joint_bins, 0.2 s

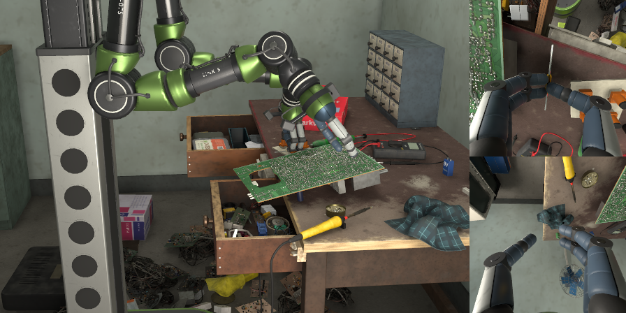R joints 7 -17 128 -31 -69 -94, 475 -299 225, 56 11 -82, -18 98 1, 36, tips 0 -27 146, 12 26 147, -12 26 147. L joints -8 -2 89 -29 -99 -71, 436 207 36, 4 -15 -99, -23 96 -15, 0, tips 0 7 128, 12 -8 131, -12 -8 131. Torso joints 714. Base. Camera 198 -1480 637, 4 94 -34, 100 -4 -1

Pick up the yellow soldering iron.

128 128 128 128 128 128 73 128 128 128 128 128 128 128 128 128 128 128 131 128 126 127 1 128 128 128 128 129 128 128 128 128 128 128 128 128
